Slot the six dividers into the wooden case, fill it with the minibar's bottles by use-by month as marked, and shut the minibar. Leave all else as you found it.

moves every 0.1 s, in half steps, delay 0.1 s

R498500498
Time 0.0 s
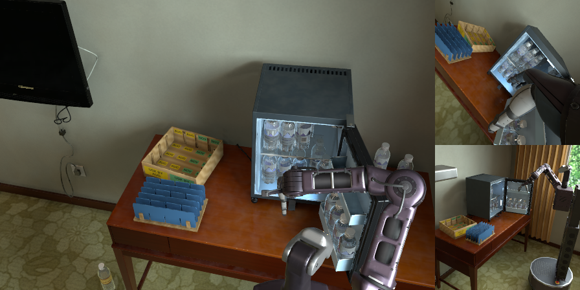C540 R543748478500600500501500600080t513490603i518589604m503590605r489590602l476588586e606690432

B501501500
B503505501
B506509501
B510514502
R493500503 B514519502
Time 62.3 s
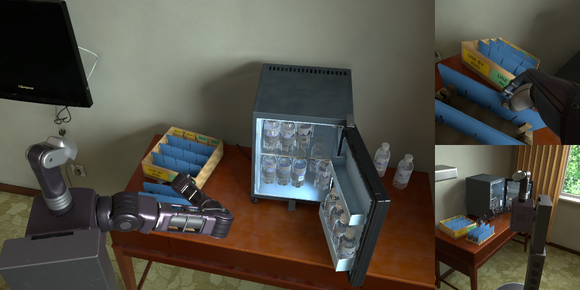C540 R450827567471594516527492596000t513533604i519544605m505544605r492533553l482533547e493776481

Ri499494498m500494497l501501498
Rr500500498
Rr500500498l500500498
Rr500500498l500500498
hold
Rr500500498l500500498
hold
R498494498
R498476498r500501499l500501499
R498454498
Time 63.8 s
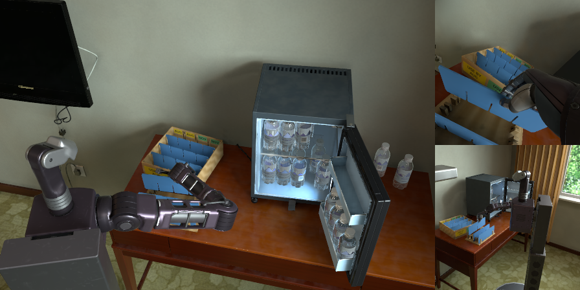C540 R451804567471594516528492596000t513532604i520543605m506544605r492535548l482535543e498763483

R535446486500522500500
R550478480500530500500e521422481
R554496479500534500500m499495498r499501499
R545502483500530500500
R532502489500522500500
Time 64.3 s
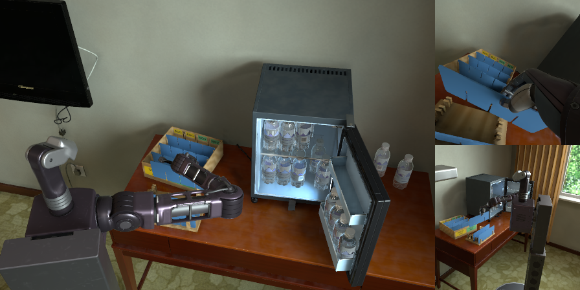C540 R462798563475594523549492587000t513532604i520543605m505544605r491536547l481535543e502744480

R517500493
R505500497500504500500
hold
hold
hold
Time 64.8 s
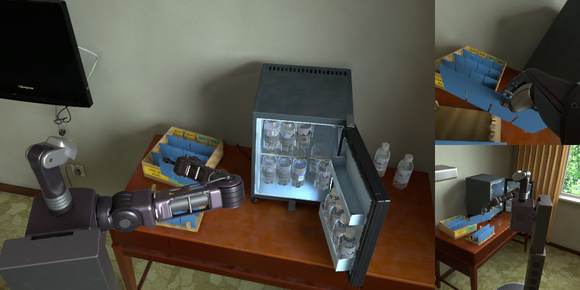C540 R465798562476594525555492583000t513532604i520543605m505544605r491536547l481535543e503739480

B502502502
B508507507
B516515513
B524523520
B531530527
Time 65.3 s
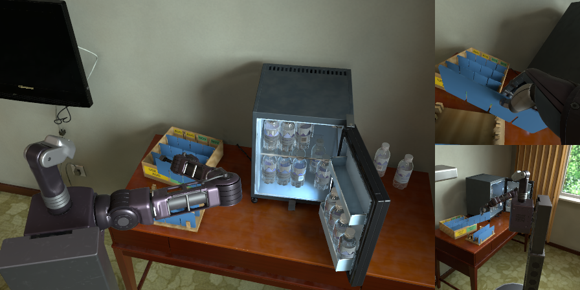C540 R457798568475594524552492585000t513532604i520543605m505544605r491536547l481535543e494740490

B537535532
B542540536
B545543538
B546545540
B547546541
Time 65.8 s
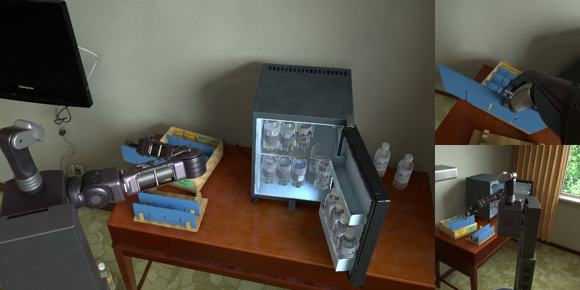C540 R409798597472594520539492592000t513532604i520543605m505544605r491536547l481535543e460739524

B544543539
B541540536
B537536532
B532530527
B525524521
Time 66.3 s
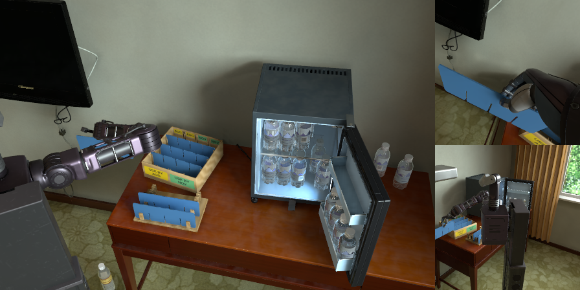C540 R364798617470594516527492596000t513532604i520543605m505544605r491536547l481535543e425739550

B517516514
B508508507
hold
hold
hold
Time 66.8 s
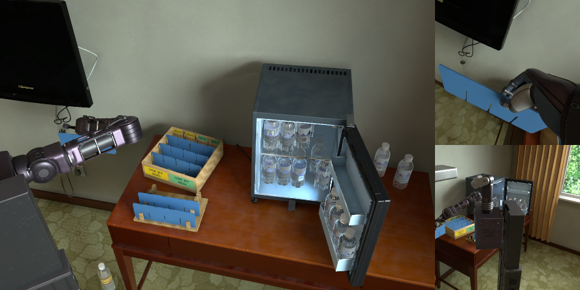C540 R355798620470594515524492597000t513532604i520543605m505544605r491536547l481535543e417739555

hold
R496500499500502500500
R514500498500508500500
R537498496500518500500
R558498494500528500500
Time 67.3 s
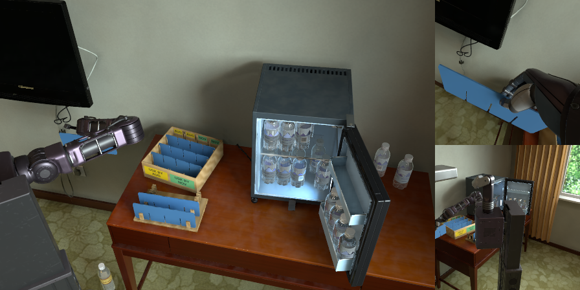C540 R357798620470594516528492596000t513532604i520543605m505544605r491536547l481535543e416732555

R572496494502534500500
R582498494502538498500
R582498494500540500500
R583498492500540500500
R580498493500540500500
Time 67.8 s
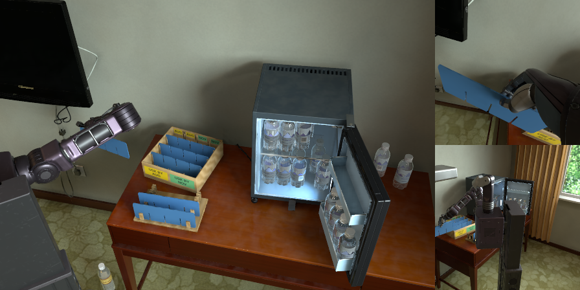C540 R377798619476594526557492582000t513532604i520543605m505544605r491536547l481535543e416719552

R580498493500540498500
R580498493500540498500e495476493
R578498493500538500500
R580498495500538500500
R580498495500540498500
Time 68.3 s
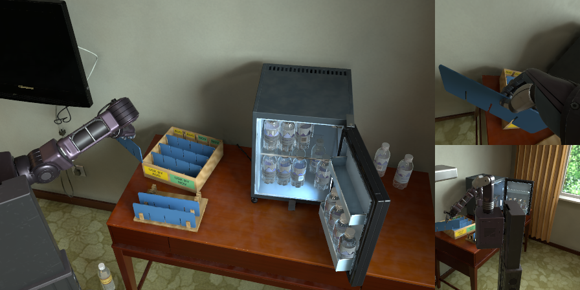C540 R401798618487593533584492554000t513532604i520543605m505544605r491536547l481535543e415714549

R580498493500540498500
R578498493502538500500t500511496
R578498493502538500500
R580498493500540500500
R580498495500540498500e499504508
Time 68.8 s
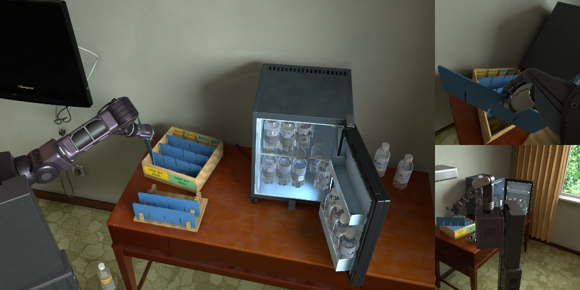C540 R421797616498593536596492525000t512532604i520543605m505544605r491536547l481535543e416713548

R580498495500540498500
R580498495500540500500
R580498495500538500500
R580496495500538498500
R580496495500540498500
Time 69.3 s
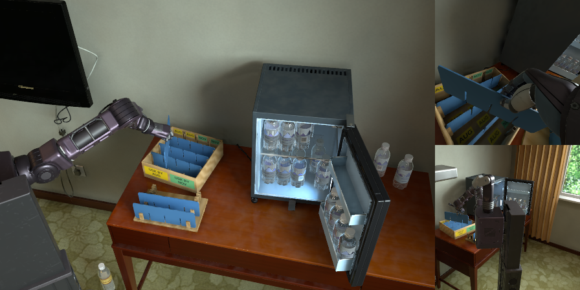C540 R445797615512593534599492487000t512532604i520543605m505544605r491536547l481535543e416717550

R580496495502540500500
R578498497502538500500
R572502496502534498500
R549518496500524498500
R527530496500514498500
